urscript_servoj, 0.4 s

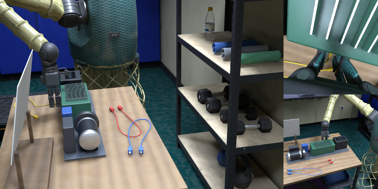R joints 138 57 19 122 -81 -54 -38, 590 -384 861, 0 1 -100, 100 -9 0, 22. Torso joints 623. Base. Camera 2350 -499 1530, -90 27 -35, 30 95 -3
servoj([2.4044, 0.9874, 0.3375, 2.1259, -1.4111, -0.9442, -0.6680])
rq_move(205)
set_torso([0.623])
set_base([0.000, 0.000, 0.0000])

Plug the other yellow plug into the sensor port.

servoj([2.4154, 0.9963, 0.3372, 2.1268, -1.4075, -0.9550, -0.6700])
set_base([0.000, 0.000, 0.0003])
